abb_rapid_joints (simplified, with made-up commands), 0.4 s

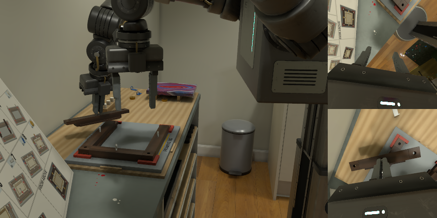R joints 104 1 -121 87 -73 4 49, 565 -109 103, 16 -24 -96, -81 -58 1, 4. L joints 132 33 -123 134 -61 19 112, 399 235 236, 0 0 -100, -96 -28 0, 62. Torso joints 801. Base. Camera 300 968 472, 5 -95 -32, -100 -5 1
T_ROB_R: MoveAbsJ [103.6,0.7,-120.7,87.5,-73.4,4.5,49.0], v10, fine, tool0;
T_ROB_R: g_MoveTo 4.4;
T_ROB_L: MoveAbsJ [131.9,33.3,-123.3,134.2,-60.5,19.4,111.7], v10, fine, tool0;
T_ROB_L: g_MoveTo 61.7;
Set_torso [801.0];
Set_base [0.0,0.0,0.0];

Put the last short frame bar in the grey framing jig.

T_ROB_R: MoveAbsJ [109.4,0.7,-126.0,103.5,-73.2,18.5,96.4], v300, fine, tool0;
T_ROB_R: g_MoveTo 0.1;
T_ROB_L: MoveAbsJ [132.1,33.3,-123.3,134.0,-60.6,19.6,111.6], v10, fine, tool0;
Set_torso [800.0];
